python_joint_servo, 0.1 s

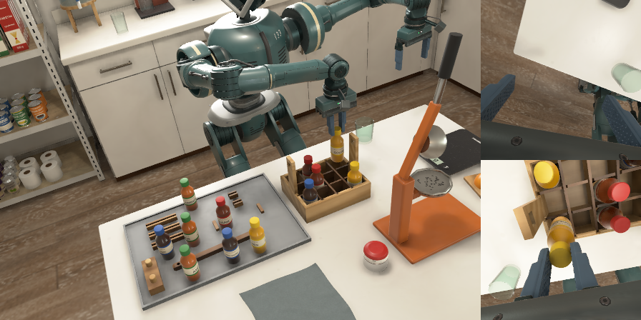R joints 106 7 -101 87 -73 81 87, 433 41 947, 0 0 -100, -16 -99 0, 25. L joints 5 95 9 111 100 -101 23, 345 443 999, 0 0 -100, 0 -100 0, 110. Torso joints 335. Base. Camera 1293 -668 1720, -73 32 -61, 50 85 -15
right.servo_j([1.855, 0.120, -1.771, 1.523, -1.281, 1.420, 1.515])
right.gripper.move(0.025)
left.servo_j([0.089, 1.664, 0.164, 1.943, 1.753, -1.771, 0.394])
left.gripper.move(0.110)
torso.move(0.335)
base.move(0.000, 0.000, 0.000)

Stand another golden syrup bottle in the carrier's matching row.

right.servo_j([1.846, 0.111, -1.777, 1.540, -1.289, 1.405, 1.538])
right.gripper.move(0.000)
left.servo_j([0.090, 1.663, 0.164, 1.943, 1.752, -1.772, 0.394])
